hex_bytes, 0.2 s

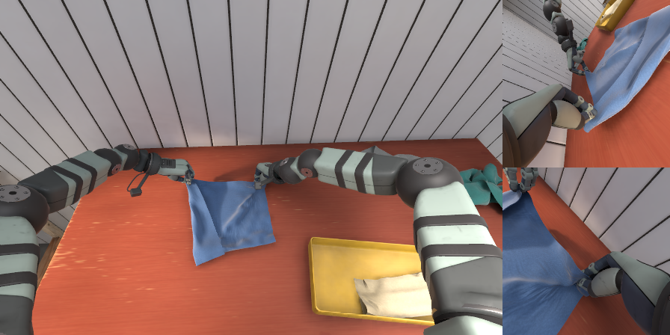R 25 651 469, -24 97 -7, -30 0 95, 0, tips 12 38 103, 19 43 106, 3 38 106, -11 38 102. L -201 625 461, 23 96 15, -96 26 -14, 0, tips 12 -39 102, 18 -40 105, 3 -41 106, -11 -38 102. Base. Head -3 50. Camera 1530, 0 77 64, 100 0 0

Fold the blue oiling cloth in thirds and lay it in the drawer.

800800800800800800FFF8008008008008008008008008008008008008047F97FC800800800FFF800800800800800800800800800800800800800800800800800
